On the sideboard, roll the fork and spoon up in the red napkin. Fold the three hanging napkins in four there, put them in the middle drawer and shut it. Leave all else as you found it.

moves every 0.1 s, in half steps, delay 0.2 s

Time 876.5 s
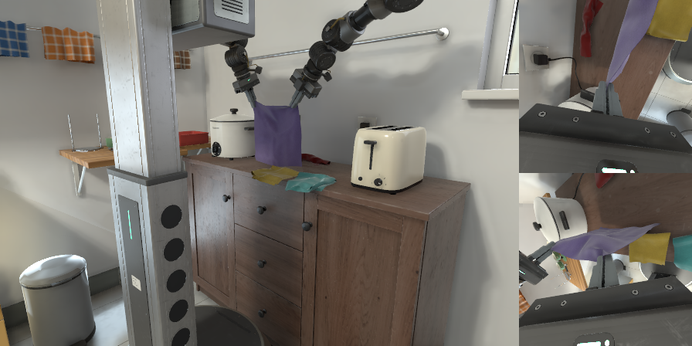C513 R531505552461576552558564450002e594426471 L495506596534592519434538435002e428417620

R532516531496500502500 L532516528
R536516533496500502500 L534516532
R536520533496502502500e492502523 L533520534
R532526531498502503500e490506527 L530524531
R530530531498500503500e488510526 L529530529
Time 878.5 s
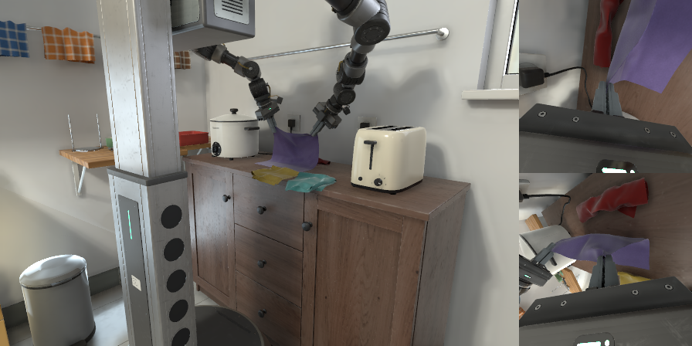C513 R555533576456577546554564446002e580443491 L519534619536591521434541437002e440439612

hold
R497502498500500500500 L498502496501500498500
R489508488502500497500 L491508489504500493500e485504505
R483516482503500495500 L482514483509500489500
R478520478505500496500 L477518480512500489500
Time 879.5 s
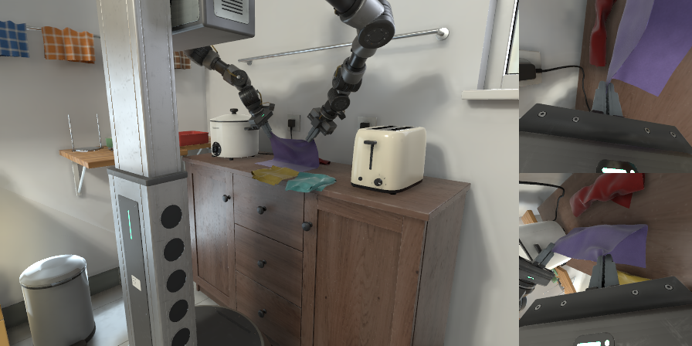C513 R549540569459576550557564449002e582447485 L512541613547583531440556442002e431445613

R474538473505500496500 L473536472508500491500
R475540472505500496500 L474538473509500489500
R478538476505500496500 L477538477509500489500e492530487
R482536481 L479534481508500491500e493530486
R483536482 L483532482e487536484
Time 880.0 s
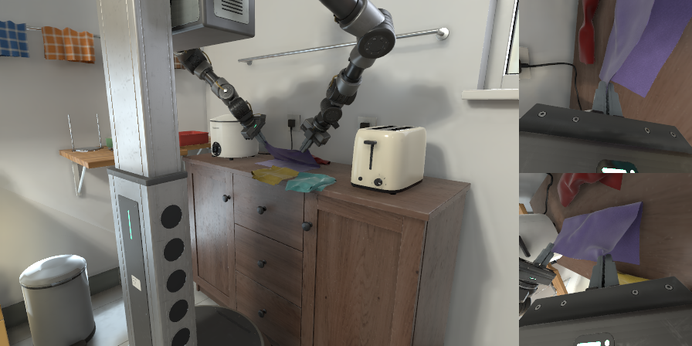C513 R543549563462576552559564451002e581454481 L506549607553576537445564446002e426453611

R486532486 L486530486504502498500e482536483
R487530487 L486530488
R489528488499500502500 L486528488501500498500
R491528489 L491526489502500497500e489530483
R491526492496502502500 L492526490e484534480
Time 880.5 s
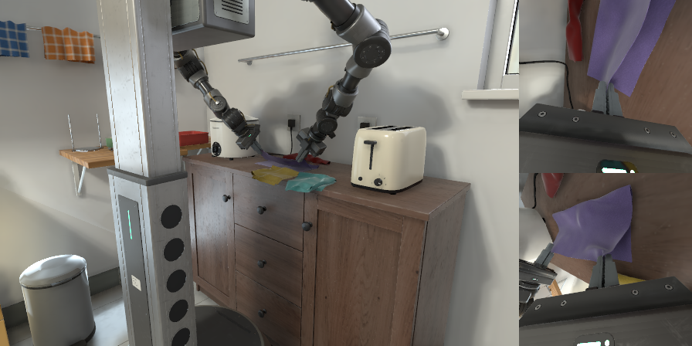C513 R539558559462576553560564451002e578460479 L502557603556573539447568449002e423461607

R494524494 L493524493
R498518496499500502500 L495520497501500498500
R497512498
hold
R500500500
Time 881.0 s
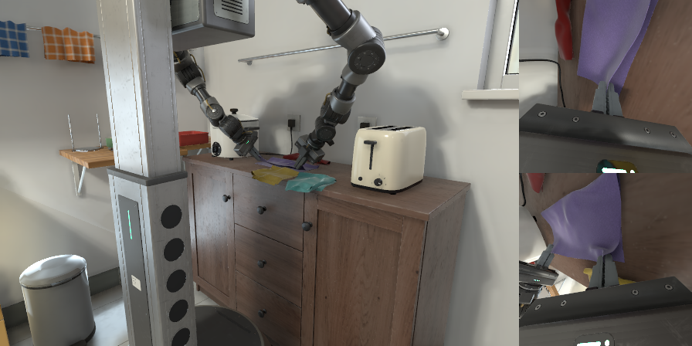C513 R537564557461576552558564450002e575465479 L500564601557572540448569450002e421468603

L498500499
hold
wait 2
L498502499
hold
hold
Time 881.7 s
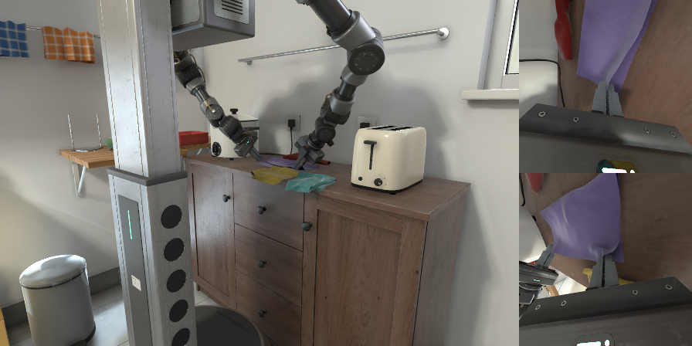C513 R537565557461576552558564450002e574465479 L500564601557571540448570450002e421468603

hold
R496496502500500500510 L505496503500500500509
R493492507500500500520 L508492506500500500520
R493490507 L506490506
R498492503500500500518 L501492503500500500505
R501494498e505490503 L498494499
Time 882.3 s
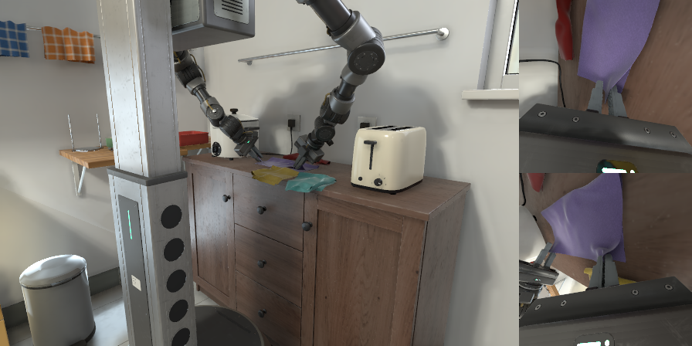C513 R537564558461576552558564450006e574465479 L500563602557571540448570450019e421468603

R505494496 L494494494
R508496491 L489496491
R514496486 L489496488
R515494484 L487496487
R517490482501498498506 L487492487499498502507
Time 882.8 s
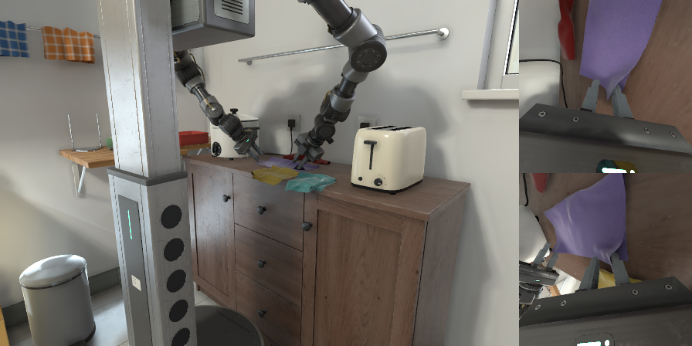C513 R537562557461576552558564450024e576463479 L499562601557572540448569450024e420467604

R517476478501492491500 L490480486496498507500
R518456476504486483510 L495466489492498512510
R522434474504484479500e545436479 L499448487490498515500e493466524
R523426472504484479500e545430479 L500440486490498515500
R515448481 L502456494493498510500
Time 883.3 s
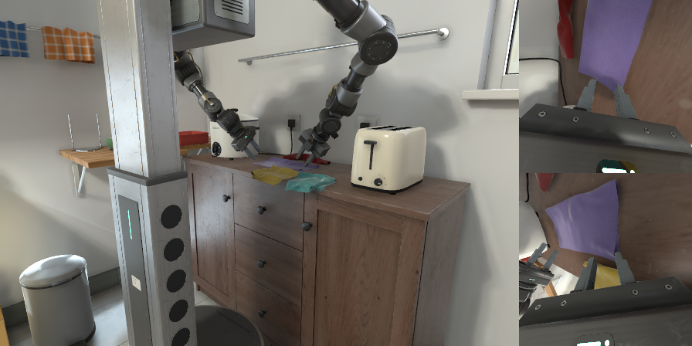C513 R542555551464578551567559455034e584454473 L497556597552576538445564447034e417462608

R504480493
L500498500
R499502502500500500500
hold
hold
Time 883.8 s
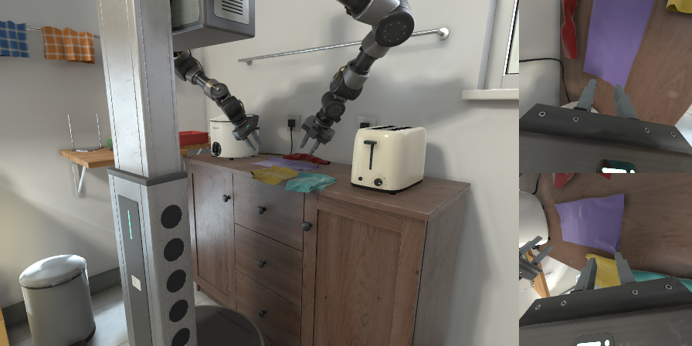C513 R545546548467580550574555460034e588448471 L497549596547581536442559444034e417460609

hold
hold
hold
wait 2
R501498498 L500498500
hold
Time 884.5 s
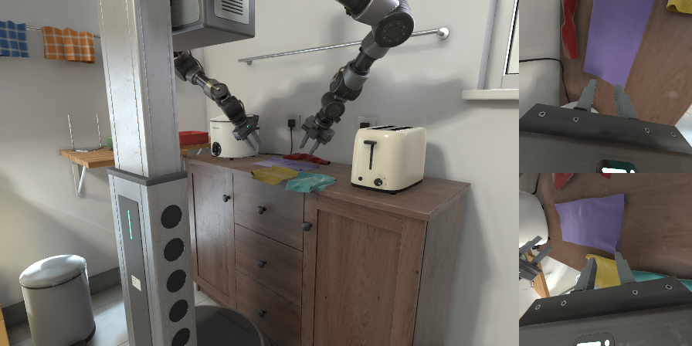C513 R545546548467580550574555460034e588448471 L497549596547581536442559444034e417460609

Re503500499 Le499506502
Re506504499 L500498500e498510503
Re507506497 Le497514505
R501496503e508506496 Le496514507
Re509510497 Le496518507
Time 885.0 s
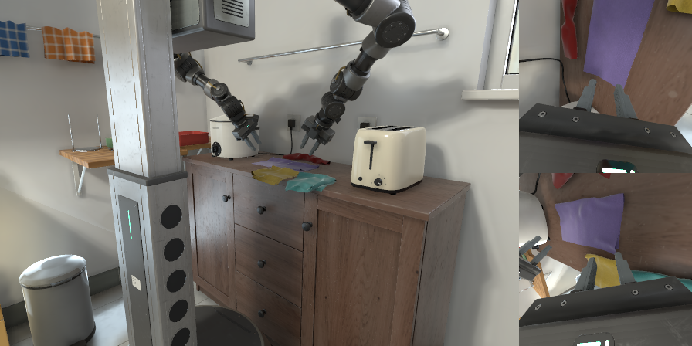C513 R545546548467580550574555460034e588448471 L497548596547581536442559444034e416461610

Re511510495 Le497522508
Re511512495 L500500500e497524508
Re511512495 Le497524508
Re511512495 Le500526507
Re509514494 Le503528507
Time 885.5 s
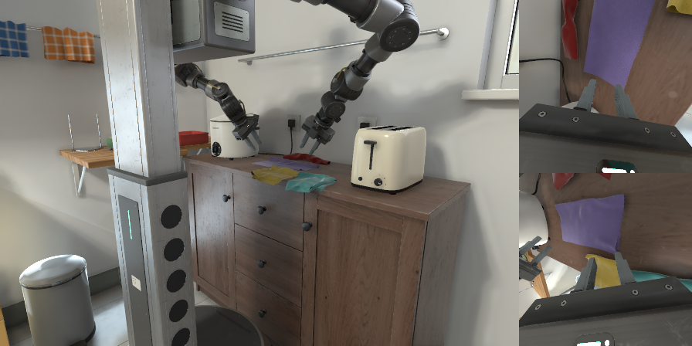C513 R545546548467580550574555460034e591451470 L497548596547581536442559444034e415466612

Re509514494 Le506528506
Re509514494 Le510528507
Re509514494 Le514526507
Re508514496 Le517524507
R498500499e506514494 Le520520506
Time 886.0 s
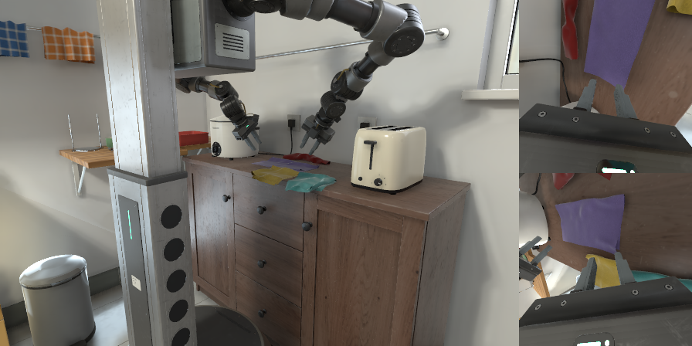C513 R545546548467580550574555460034e593454468 L497548596547581536442559444034e415473614

Re506514494 Le523518505
Re505514496 Le524514507
Re505512496 Le523510505
Re504510498 Le519508503
Re501510498 L500502500e518506502
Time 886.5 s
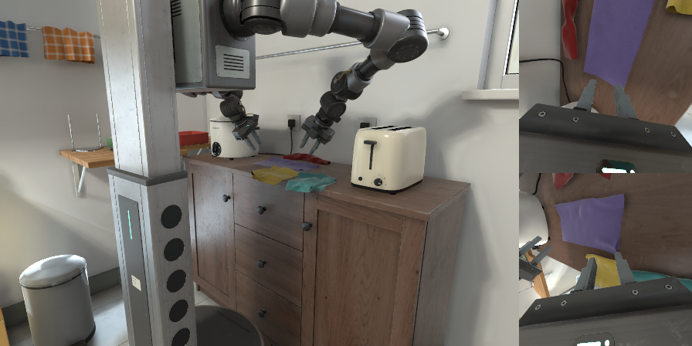C513 R545546548468580550574555460034e595458467 L497548596547581536442559444034e420478616

Re501508498 Le515504503
R500502500
R500502500e501506498 Le511502502
L500502500
hold
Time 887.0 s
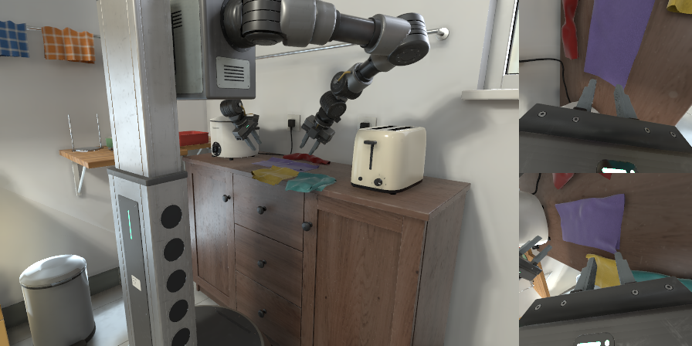C513 R545546548467580550574555460034e596460466 L497548596547581536442559444034e423480617

hold
hold
hold
hold
R495502497503500495500 L513500499492486502505e538476497
R490502493507502493500 L528500497484472502509e573450495
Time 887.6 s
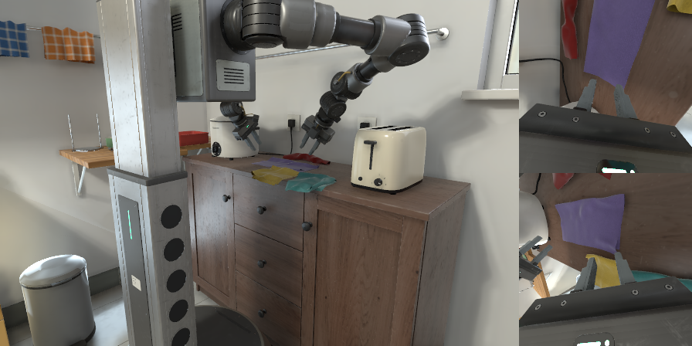C513 R545546548467580550574555460034e596461466 L497548596547581536442559444034e424480617

R490502493508504491500 L534500496482468502500e578438491
R490502493508504491503 L534500496481466504504e572438490
R487500494510502492500 L530498498479468503500e558444485
R487500494510502492500 L529498500479468503505e548456486
R487500494508504491500 L530500498479466503500e546460485
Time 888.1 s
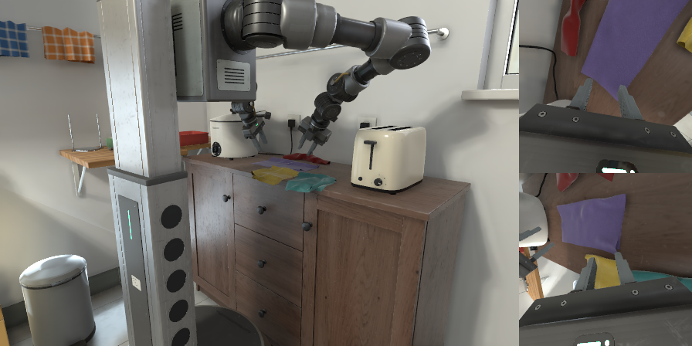C513 R543546547474579556577552462036e596463465 L504549595537587534458548423047e439469616

R487500494508504491500 L531500497479466503504e540470483
R487502494508502491500 L533498498479468503500e529488485
R490502493508502491500 L530500498481468504504
R487500494508504491500 L529502500481468504500
R487500494508504491500 L530500498480468501503
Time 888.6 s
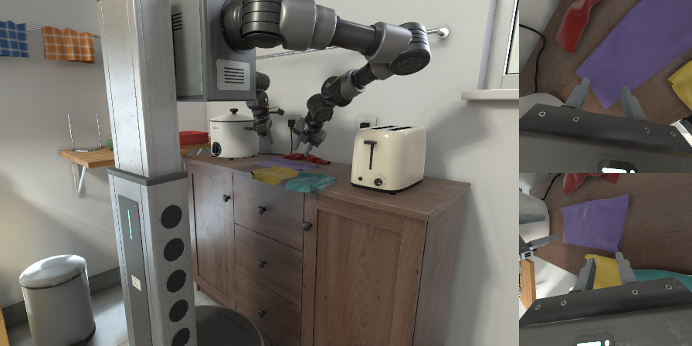C513 R539547545483576563580548464037e596468463 L513549595524594525487529405060e452460611

R487500494510502492500 L531500497483466503500
R489502495510502492500 L533502498488466504503e541492474
R490502493508504491500 L535504497488466504500
R488502492508504491500 L537506498489466505500
R487500494511504491500 L537512498489466505500
